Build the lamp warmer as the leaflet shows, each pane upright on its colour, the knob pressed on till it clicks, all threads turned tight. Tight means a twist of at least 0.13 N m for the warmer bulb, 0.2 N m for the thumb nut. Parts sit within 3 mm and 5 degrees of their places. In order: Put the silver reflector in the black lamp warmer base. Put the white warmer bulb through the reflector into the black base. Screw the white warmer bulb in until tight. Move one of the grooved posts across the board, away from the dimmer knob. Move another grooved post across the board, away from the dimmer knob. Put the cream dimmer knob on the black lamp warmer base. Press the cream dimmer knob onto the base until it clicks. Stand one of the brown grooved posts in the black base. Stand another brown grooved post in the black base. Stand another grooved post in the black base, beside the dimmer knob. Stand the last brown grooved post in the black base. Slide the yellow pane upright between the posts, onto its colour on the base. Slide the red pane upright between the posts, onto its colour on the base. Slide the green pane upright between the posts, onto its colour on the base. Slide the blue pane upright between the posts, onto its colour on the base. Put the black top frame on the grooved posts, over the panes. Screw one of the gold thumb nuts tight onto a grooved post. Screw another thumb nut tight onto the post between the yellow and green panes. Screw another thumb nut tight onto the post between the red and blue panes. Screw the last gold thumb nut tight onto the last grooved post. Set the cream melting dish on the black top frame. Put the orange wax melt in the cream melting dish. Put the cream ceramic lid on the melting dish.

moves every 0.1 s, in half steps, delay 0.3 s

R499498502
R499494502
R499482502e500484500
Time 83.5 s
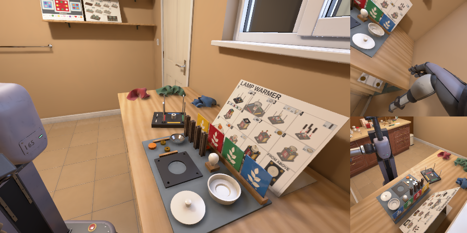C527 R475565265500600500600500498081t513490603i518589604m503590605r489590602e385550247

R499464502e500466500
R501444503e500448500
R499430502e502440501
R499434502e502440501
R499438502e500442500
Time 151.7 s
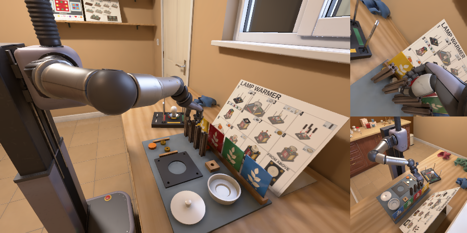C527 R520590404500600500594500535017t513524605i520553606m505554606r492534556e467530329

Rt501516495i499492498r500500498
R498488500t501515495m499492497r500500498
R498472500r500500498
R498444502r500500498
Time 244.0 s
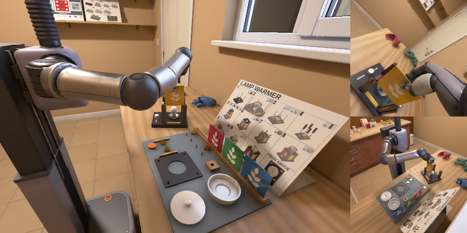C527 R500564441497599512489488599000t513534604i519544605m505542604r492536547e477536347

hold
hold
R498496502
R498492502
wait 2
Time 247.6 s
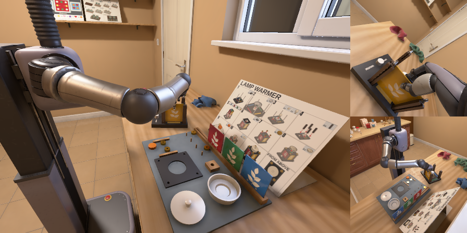C527 R500589441496599512491487599000t513534604i519544605m506542604r492536547e476546346

Rt501524488i498489495m498488492
R498500502t500509497i499496499m499496498
R498498502t500499500i500501500m500501500
R498496502t500498500i500502500m500502500
R498482502t500497500i500503500m500503500
R498464500500502500500t500497500i500504500m500504500
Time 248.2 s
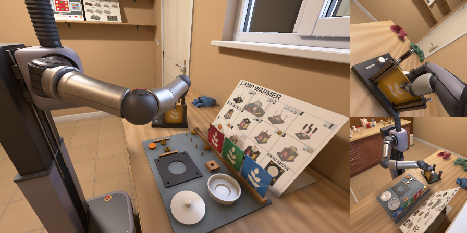C527 R500590441496599512491487599000t513533604i519544605m505543605r492536547e476546346

R505436492500506500500t500494500i500506500m500508500r500499504
R514422479500516502500t500496500r500498505e494472476
R537430451500534506500i501504500r500498506
R559452426503552508500r500499504
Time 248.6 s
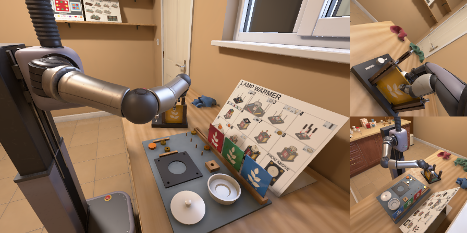C527 R501587441496599512491487599006t512529604i519548605m505547605r492536547e476544346

R573476406503564510500r500500503
R579490398505570512500
R581498396505572512500e461490435
R581504398505572510500r500500501e464496444
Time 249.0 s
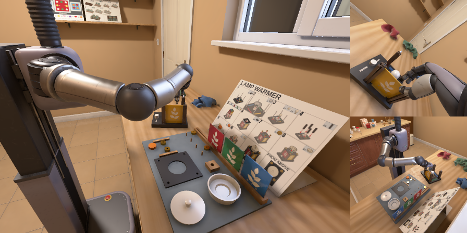C527 R507577433495599514511487599015t513526604i520553605m506553605r492534554e473540338

R581506398507572510500e464500450
R581508396507572508500
R581510396509574507500
R579512396509572507500
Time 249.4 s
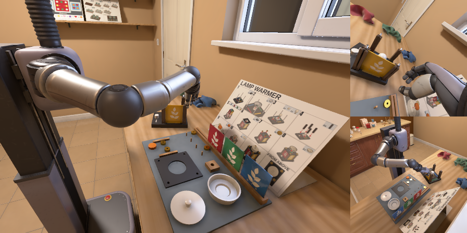C527 R520576417495598518549486586015t513525604i520553605m506553605r492534555e467538328

R573510404508566505500
R564510417508558503500
R549508434506546502500
R537506453504534500500
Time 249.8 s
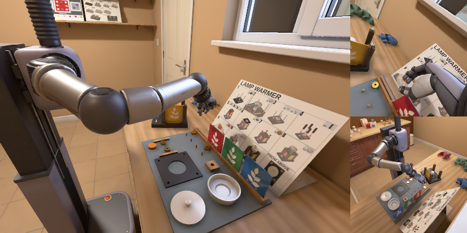C527 R533578400499597524579486559015t513525604i520553605m506553605r492534556e462538323

R520502472502522500500
R509500487
hold
hold
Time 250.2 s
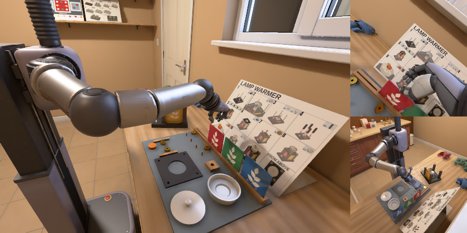C527 R542580389504596527592485537015t513525604i520553605m506553605r492534556e461537321

hold
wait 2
R498514502
R500532504e502516504
R500552504
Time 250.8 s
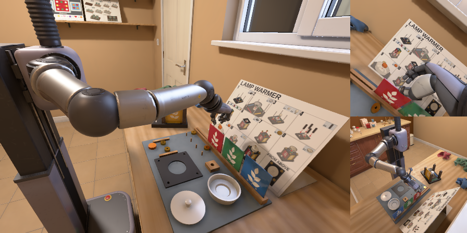C527 R543580388505596527593485534015t513525604i520553605m506553605r492534556e461537321

R500560504
R500554502
R498544502
R498526502
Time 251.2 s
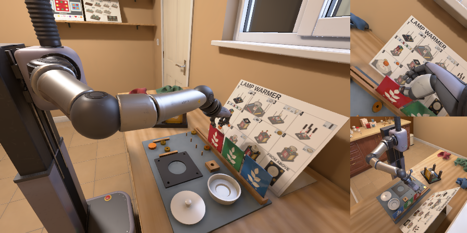C527 R543586389505596527593485534015t513525604i520553605m506553605r492534556e461540322

hold
hold
hold
hold
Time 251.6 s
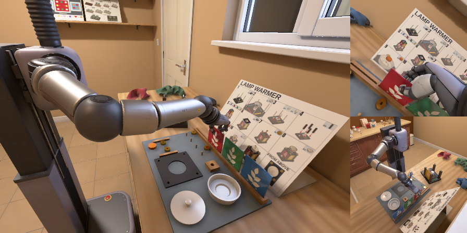C527 R543592389505596527593485534015t513525604i520553605m506553605r492534556e461541322

Rt500504500i500495500m500496500
hold
Rt500504500i500495500m500496500
Rt500504500i500495500m500496500
Ri500495500m500496500
Rt500503501i500495500m500496501
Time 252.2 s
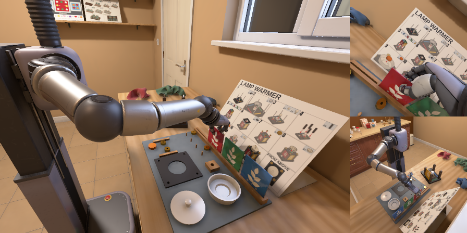C527 R543592389505596527593485534008t513528604i520549605m506549605r492534556e461541322

Rt500504500m500496500
Rt501506498i499496499m499498499
Rt502519491i497490495m499493495r500500498
Rt504530482i495484491m499487491
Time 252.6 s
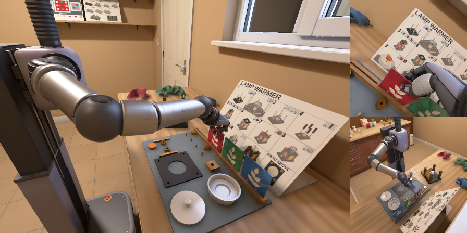C527 R543592389505596527593485534001t513531605i521545606m506545606r492534556e461541322

R498488502t505532481i495483491m499486491r500500497
R498470502i495482491m499486491
R494444504r500500498
R491416511r500500498
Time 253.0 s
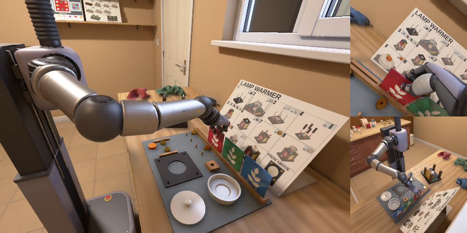C527 R543592389505596527593485534000t513534603i520544605m504544604r492534554e461541322

R474400528500504500500r500500498
R452392556500508500500
R430400581500512500500t504530482m498486492r500500498e506478504
R413412601500516500500e515484515
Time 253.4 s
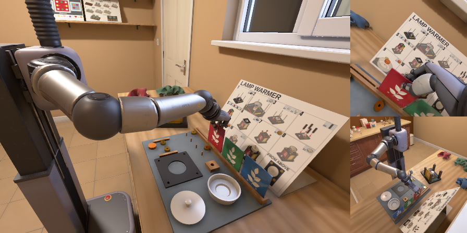C527 R542584389505596527593485534000t513534603i519544606m505544604r492534551e461538321

R404428611500518500500e526488526
R398440616500518500500r500501498
R396450620500518500500
R395458622500518500500
